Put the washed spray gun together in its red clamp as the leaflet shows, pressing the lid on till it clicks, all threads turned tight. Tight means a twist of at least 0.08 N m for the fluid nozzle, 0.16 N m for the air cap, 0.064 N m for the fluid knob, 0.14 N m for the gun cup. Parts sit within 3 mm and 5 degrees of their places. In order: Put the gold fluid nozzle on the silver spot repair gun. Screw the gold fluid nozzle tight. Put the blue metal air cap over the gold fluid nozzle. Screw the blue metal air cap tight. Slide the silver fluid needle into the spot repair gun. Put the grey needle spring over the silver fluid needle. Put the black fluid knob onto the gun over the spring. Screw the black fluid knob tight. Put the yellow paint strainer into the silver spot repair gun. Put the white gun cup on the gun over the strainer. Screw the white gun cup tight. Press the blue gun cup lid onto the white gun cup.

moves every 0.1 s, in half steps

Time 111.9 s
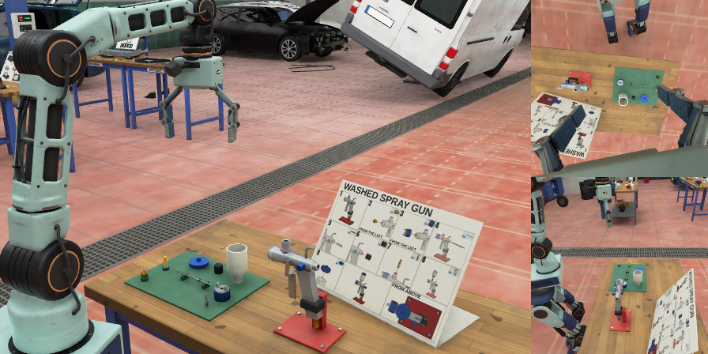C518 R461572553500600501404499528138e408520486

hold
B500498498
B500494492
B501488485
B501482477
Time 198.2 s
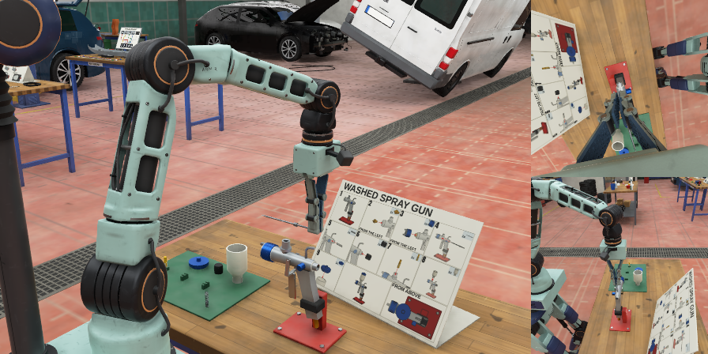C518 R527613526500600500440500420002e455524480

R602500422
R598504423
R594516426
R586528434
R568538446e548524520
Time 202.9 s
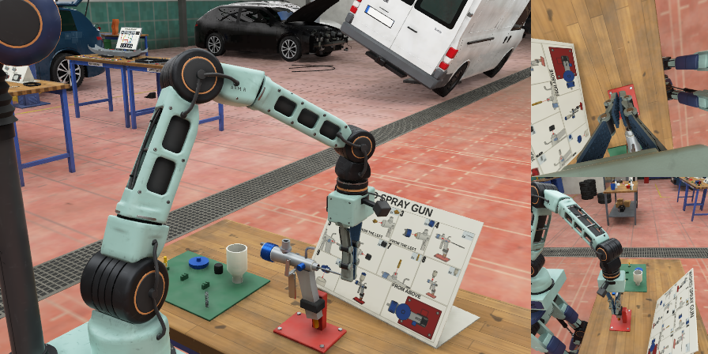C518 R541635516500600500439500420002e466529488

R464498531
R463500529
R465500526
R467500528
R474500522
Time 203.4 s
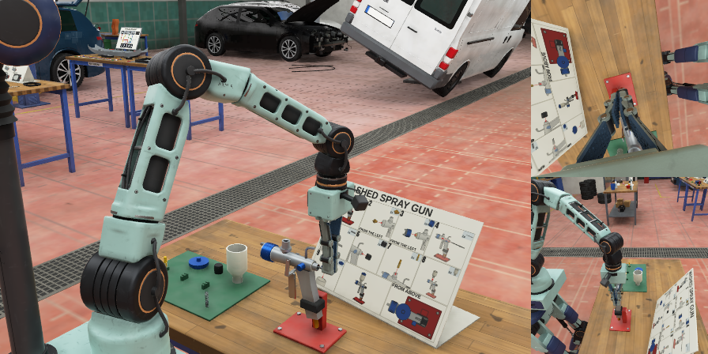C518 R531635523500600500440500420002e461528488

R481500516
R488498511
R493498508
R497500505
hold
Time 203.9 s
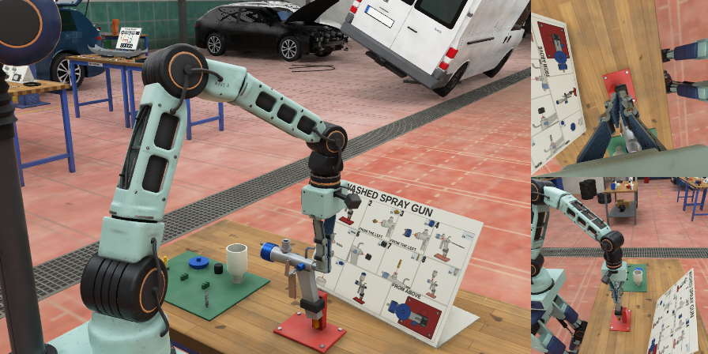C518 R529635525500600500440500420002e460527488

hold
R500498502
R500498502500502500518
hold
hold
hold
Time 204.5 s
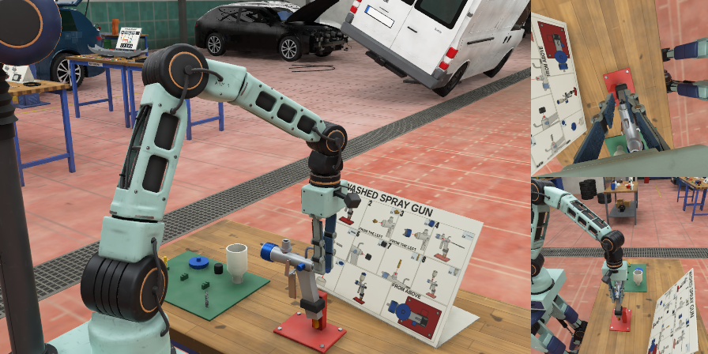C518 R529634525500600500439500421024e460527488

hold
hold
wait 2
R503496497
R505488493
R501472485500502500500
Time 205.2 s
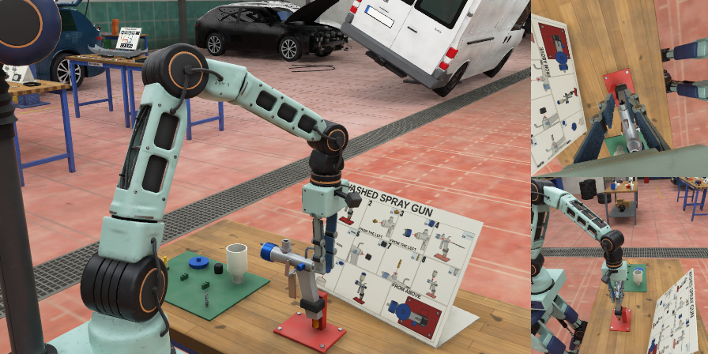C518 R529633524500600500439500421024e460527487

R494458481500508500500
R479444478500516500500
R463434480500526500500
R439440495500536500500
R419456514500542500500
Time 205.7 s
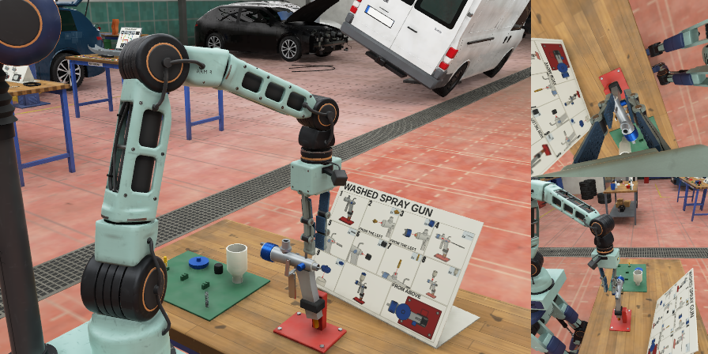C518 R521619520500600500425501434024e452521474

R408480537500546500500
R400496555500550502500
R396508566500550502500
R396514568500548500500
R398522568500550502500
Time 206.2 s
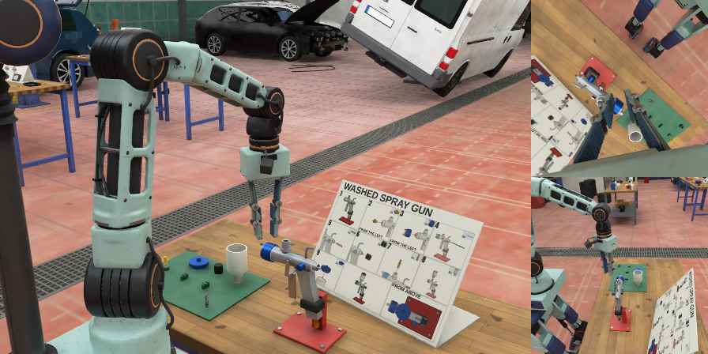C518 R495618534501600500404501473024e445519467

R404532566500550502500
R413548562502548502500
R419562559502548502500
R426578553502550502500
R434590552502550502500e472522570
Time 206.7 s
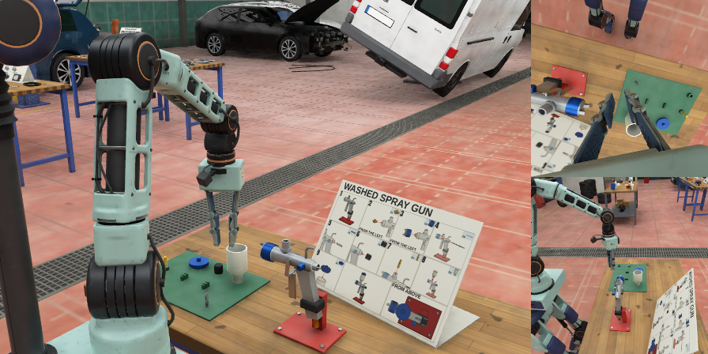C518 R471632550500600499402501519024e441522479

R446592543502548500500
R456590534502546500500
R470582523502542502500
R484568512502534502500
R495546505502524500500
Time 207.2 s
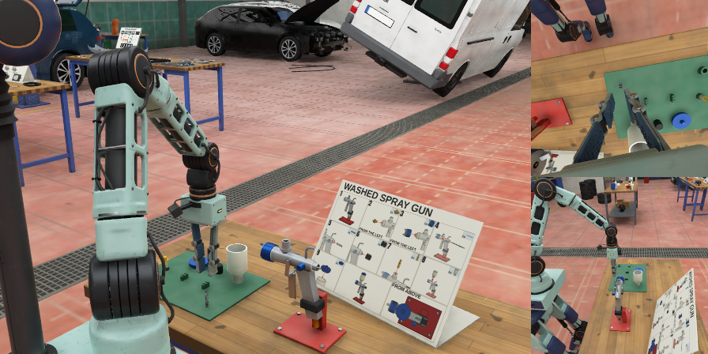C518 R460655558500600499417501556024e435529496

R500528502502514500500
R502514500
hold
hold
hold
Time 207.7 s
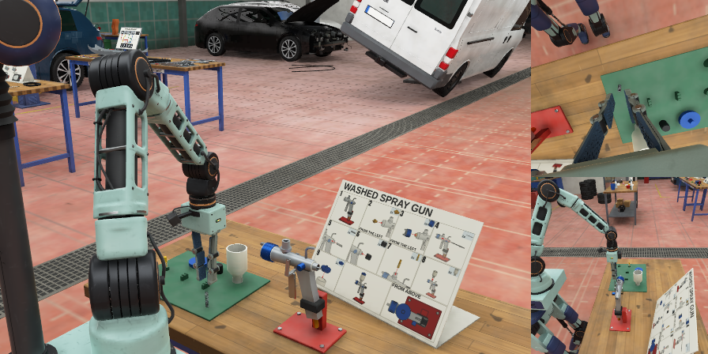C518 R460658558500600500421500561024e434531499

R500510498
R498520498
R498532498
R498538498
R498532498
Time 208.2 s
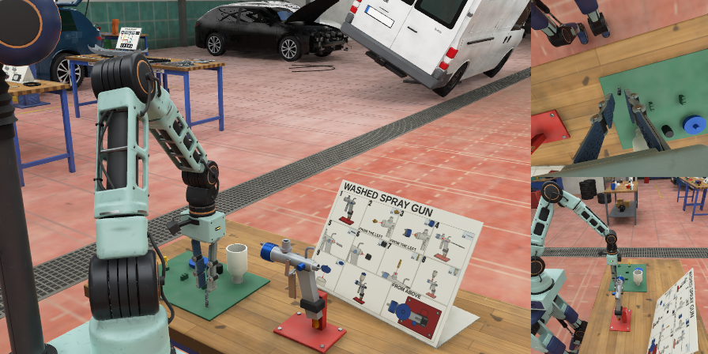C518 R460665558500600500421500561024e434533502

R500520500
R500508500
R500504500
hold
hold
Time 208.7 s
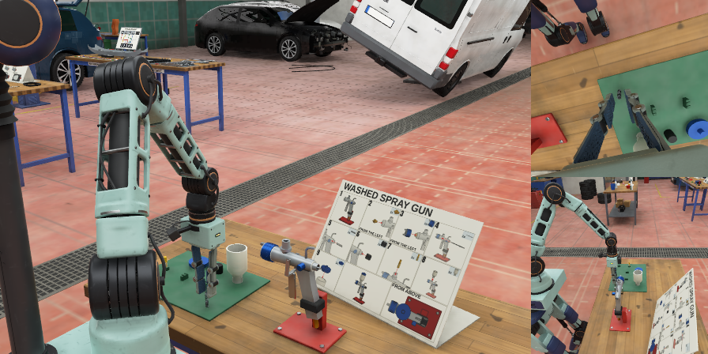C518 R460667558500600500421500561024e434534504

R500500500500500500476
hold
hold
hold
hold
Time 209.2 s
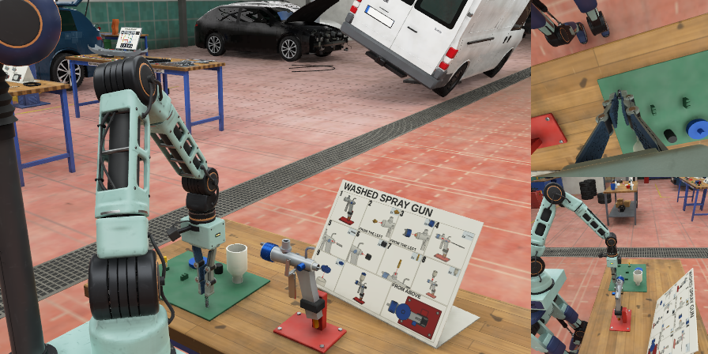C518 R460667558500600500421500561008e434534504

hold
R500498500
R500494500
R500486500
R500470500502504500500
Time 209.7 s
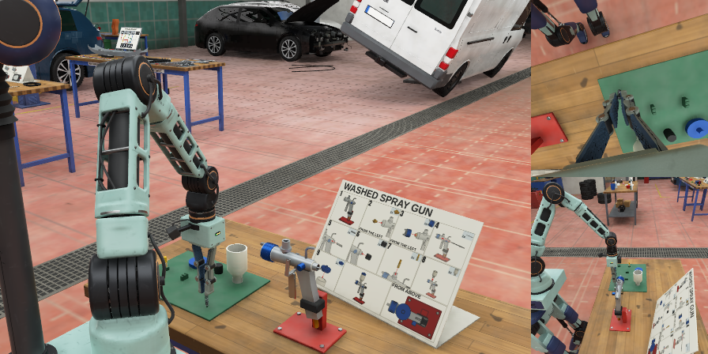C518 R460666558500600500421500561008e434533503

R500450500502508500500
R502428498500516502500
R508410498500524502500
R518398490503532505500
R533392480505540511500
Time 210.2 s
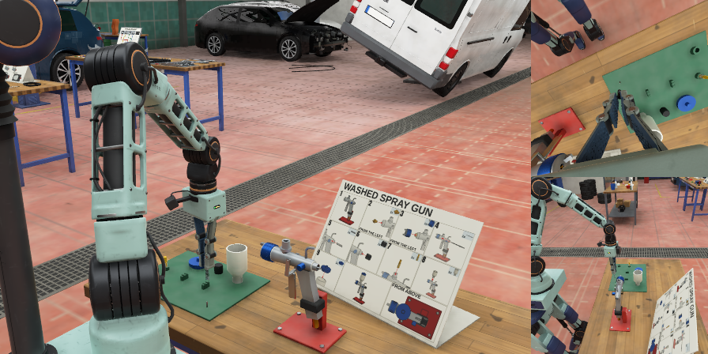C518 R462646557498600502433497574008e435526489

R549394471508542519500
R560400464512542524500
R567404459513542530500
R572412457511542532500
R578430454510540537500
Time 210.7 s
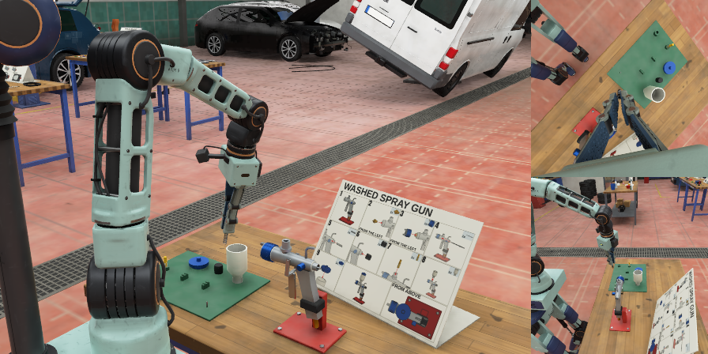C518 R478619547479596517469477592008e444520470

R581452451512538543500e525506519
R589474447515536550500e541520563
R593492449517534556500
R600502445516532562500
R598508445516528562500
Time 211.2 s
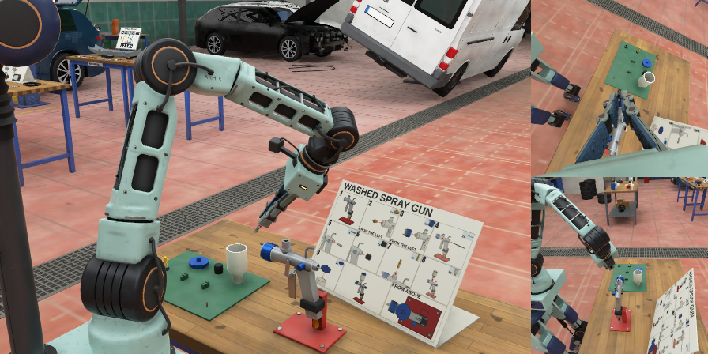C518 R501611534446574540515461591008e460527486

R584510453512522555500
R564508463510516545500
R553508470507512539500e602558496
R553512470504512538500e604546450
R556516467505510540500e605542411
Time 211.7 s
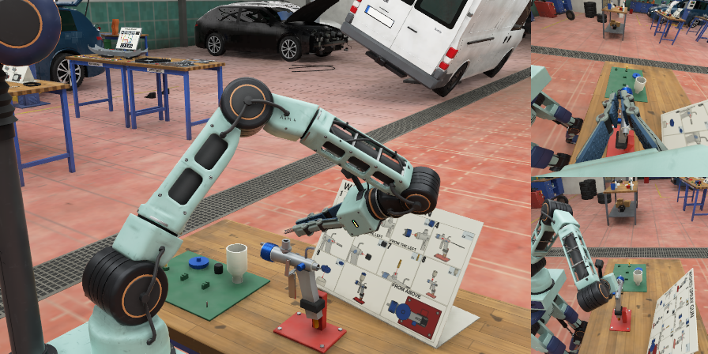C518 R520613524428543554544468584008e492544489

R556518467505510540500e605548391
R554524467503510540500e597562384
R556544467500510547500e600594377
R558564465499510549500e596624378
R549576471497508542500e573628406
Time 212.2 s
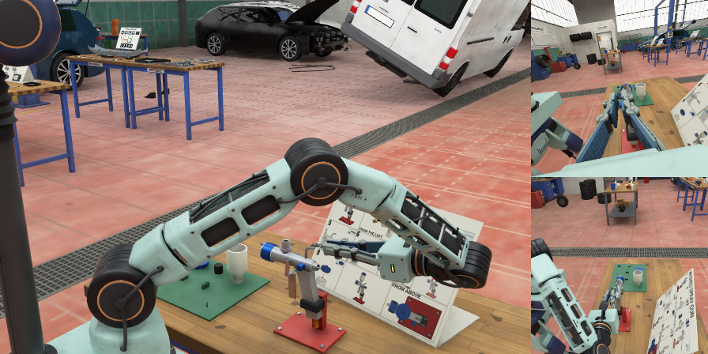C518 R535622514420511559558489581008e520567459

R531578481496506530500e548612438
R513568493498502517500e529586463
R504552499e515556476
R500536502e507532484
R500520502498502500500e504516489
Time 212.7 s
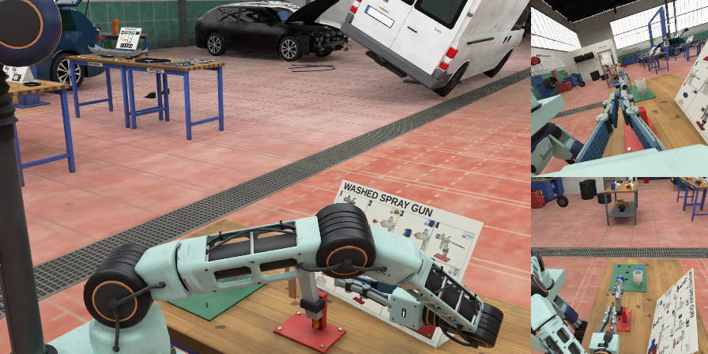C518 R540638512420500561561499580008e528588448

Re503508493
hold
hold
hold
R502498510
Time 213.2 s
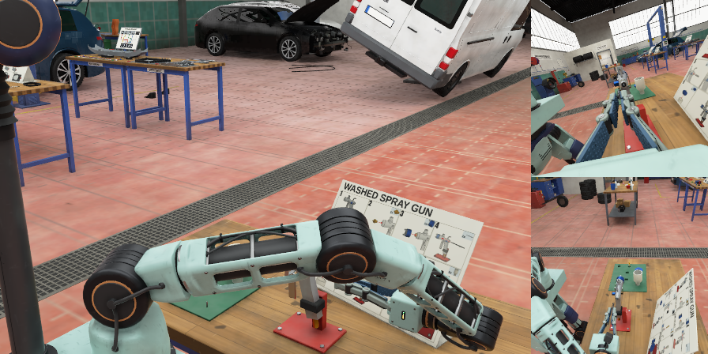C518 R540639512421500561561500579008e528589447

R506494519e503508503
R505492521e504510499
R502494516e501504496
R500498508e501502496
hold
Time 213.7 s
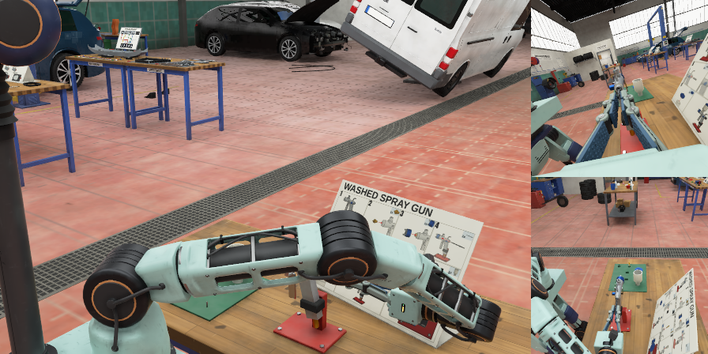C518 R541638516421500561561500579008e528590447

hold
R500498500
hold
hold
R497500503
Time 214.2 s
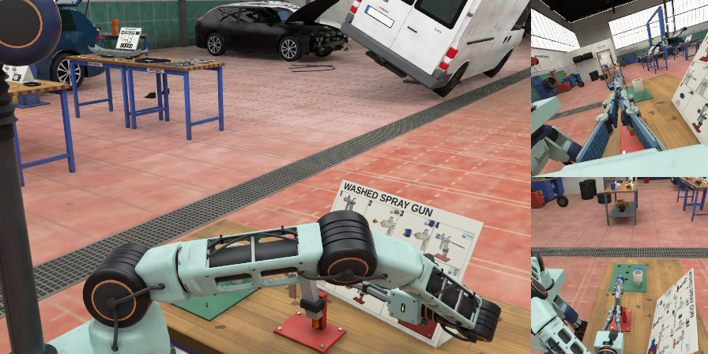C518 R541637516421500561561500579008e528590447

R493500504
R491498506
R493500506
R493500508
R492500508
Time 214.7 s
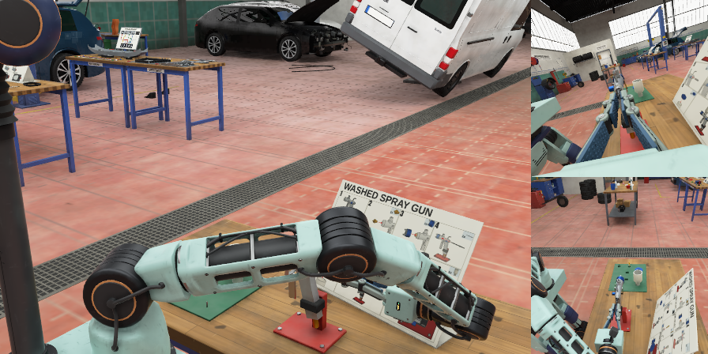C518 R539637518421500561561500579008e528588447

R489500507
R491500506
R491500506
R492500508
R492500508
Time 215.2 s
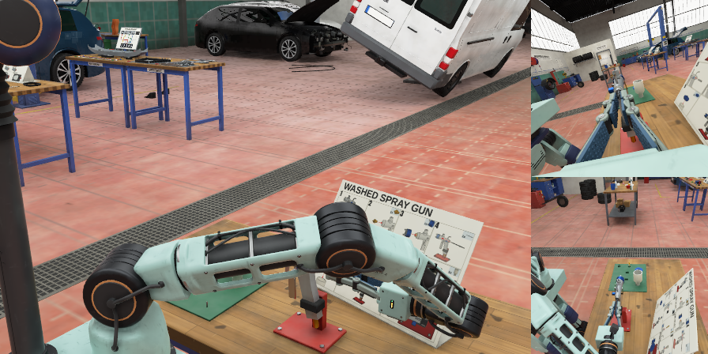C518 R536637519421500561561500579008e528587447

R491500506
R491500506
R491500506
R492500508
R492498508
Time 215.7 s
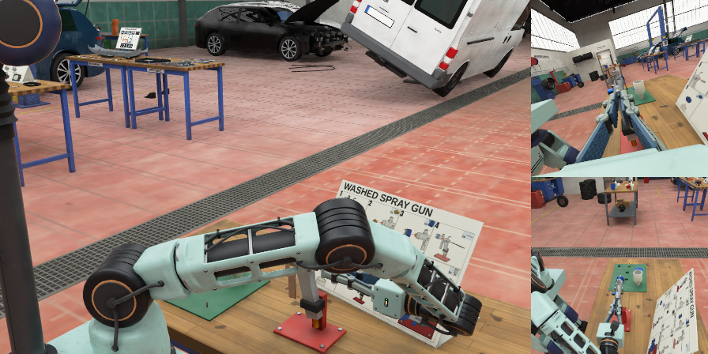C518 R534637521421500561561500579008e527585448

R491498506
R492500508
R504500499
hold
hold
